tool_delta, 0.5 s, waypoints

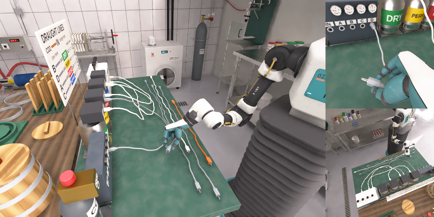R 26 554 516, -20 85 -49, -93 0 38, 5, tips 16 33 124, 16 60 126, 7 45 63, -10 43 56, -22 41 51. Base. Camera 1444, 0 56 83, 100 1 0

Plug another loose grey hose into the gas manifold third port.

R509539487477499536495t502515495i502484494m500500500r500500500l501499501 B500500500
